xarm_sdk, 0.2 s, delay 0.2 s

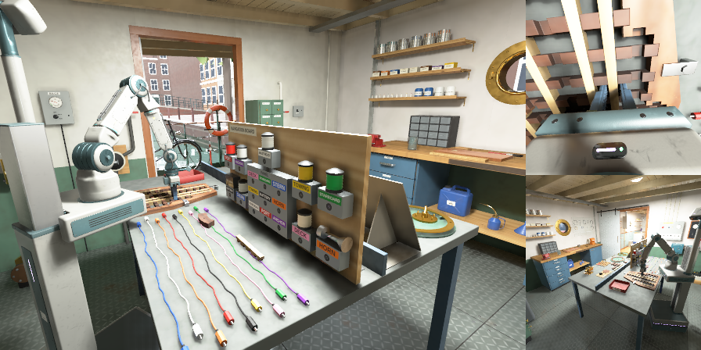R 429 14 881, -1 0 -100, -46 -89 1, 23. Base. Camera -473 -1106 1348, 82 51 -25, 53 -85 -2
arm.set_servo_cartesian([429.2, 14.1, 881.1, 179.6, 0.4, -27.4])
arm.set_gripper_position(181)
base.move(0.0, 0.0, 0.0)

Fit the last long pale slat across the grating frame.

arm.set_servo_cartesian([429.9, 13.3, 901.4, 179.6, 0.4, -27.6])
